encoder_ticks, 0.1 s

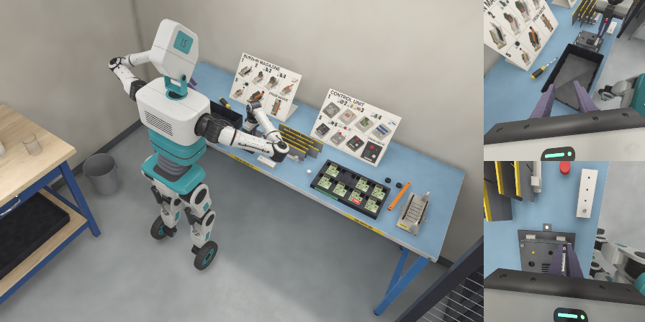R joints 55 60 -61 125 -105 98 154, 362 -252 58, 0 0 -100, -100 6 0, 9. L joints 67 70 -41 139 -82 79 13, 366 159 251, 33 -47 -82, -82 -57 0, 48. Torso joints 404. Base. Camera -896 -994 1505, 57 36 -74, 57 -82 4
2674,2726,1359,3475,854,3168,3796,9,2816,2846,1580,3627,1120,2950,2196,48,404,0,0,2048

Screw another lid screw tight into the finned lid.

2672,2726,1359,3475,852,3167,3802,23,2816,2845,1580,3627,1120,2951,2197,48,404,0,0,2048
